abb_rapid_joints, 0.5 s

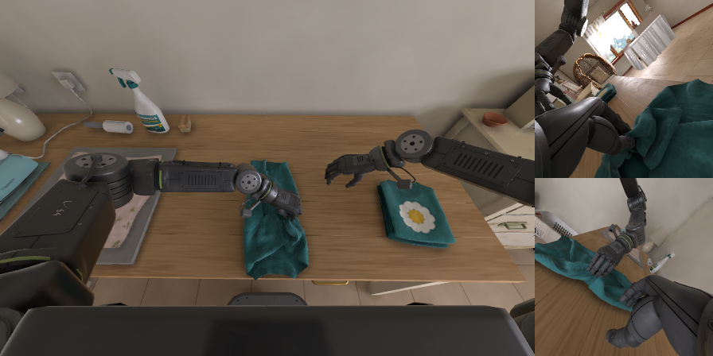R joints 76 70 -94 107 121 -45 -63, 447 -214 926, 3 15 -99, 17 97 15, 45, tips 13 10 105, 18 68 106, 3 68 105, -11 69 102, -23 70 92. L joints 69 26 -102 101 102 -31 -47, 370 -75 850, -5 -22 -97, 23 95 -23, 0, tips 12 -31 105, 18 -42 106, 3 -42 106, -11 -38 102, -23 -40 92. Torso joints 742. Base. Head 0 54. Camera 126 -2 1402, 58 0 -81, 0 -100 0
T_ROB_R: MoveAbsJ [76.1,69.9,-94.2,107.2,121.2,-45.4,-63.0], vmax, fine, tool0;
T_ROB_R: g_MoveTo 45.0;
T_ROB_R: Set_thumb [12.8,10.4,104.6];
T_ROB_R: Set_index [17.6,68.2,105.5];
T_ROB_R: Set_middle [3.3,67.8,105.2];
T_ROB_R: Set_ring [-10.6,68.6,102.0];
T_ROB_R: Set_little [-22.8,70.1,91.7];
T_ROB_L: MoveAbsJ [69.1,26.4,-101.9,101.1,102.5,-31.2,-47.4], vmax, fine, tool0;
T_ROB_L: g_MoveTo 0.0;
T_ROB_L: Set_thumb [12.4,-31.1,104.9];
T_ROB_L: Set_index [17.8,-42.2,105.5];
T_ROB_L: Set_middle [2.6,-42.0,106.3];
T_ROB_L: Set_ring [-10.9,-38.1,101.8];
T_ROB_L: Set_little [-22.8,-40.1,92.0];
Set_torso [742.3];
Set_base [0.0,0.0,0.0];
Set_head [-0.1,54.4];

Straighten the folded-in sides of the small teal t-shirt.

T_ROB_R: g_MoveTo 45.1;
T_ROB_R: Set_thumb [12.9,10.2,104.7];
T_ROB_R: Set_index [17.6,68.7,105.5];
T_ROB_R: Set_middle [3.3,67.1,105.1];
T_ROB_R: Set_ring [-10.6,68.1,102.0];
T_ROB_R: Set_little [-22.7,70.2,91.7];
T_ROB_L: MoveAbsJ [64.6,29.7,-98.0,100.8,107.8,-32.0,-56.4], vmax, fine, tool0;
T_ROB_L: Set_thumb [18.4,-68.7,82.5];
T_ROB_L: Set_index [15.2,-19.8,93.7];
T_ROB_L: Set_middle [4.1,-29.6,99.2];
T_ROB_L: Set_ring [-10.8,-38.7,101.6];
T_ROB_L: Set_little [-22.7,-40.9,91.9];
